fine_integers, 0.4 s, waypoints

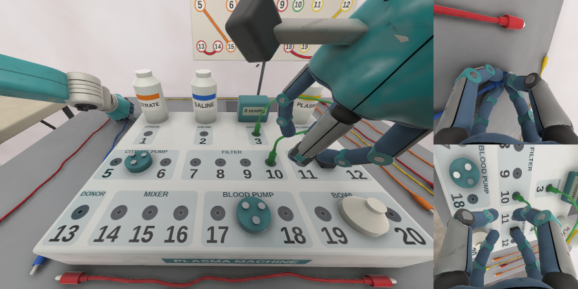R 289 -105 947, 33 1 -94, 66 -71 23, 30, tips 0 -22 123, 22 0 124, 0 21 123, -22 0 123. L 658 337 778, 74 11 -67, 36 77 52, 5, tips 0 5 121, 14 0 121, 0 -13 121, -5 0 123. Base. Head 0 41. Camera 161 0 1052, 75 0 -66, 0 -100 0
28883,-10481,94688,27612,11282,4760,3012,0,-2204,12312,2163,0,12353,0,2148,12342,-2197,0,12324,65804,33654,77773,7330,22334,4646,467,0,460,12127,1410,0,12105,0,-1347,12086,-518,0,12261,0,0,0,10,7162

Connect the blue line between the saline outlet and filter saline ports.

28914,-10471,94672,27612,11281,4758,2976,0,-2208,12308,2152,0,12357,0,2136,12346,-2247,0,12316,65749,33726,80278,7326,22370,4649,0,0,-1101,11036,-771,0,10755,0,749,10788,2013,0,10334,-17,0,0,8,7159
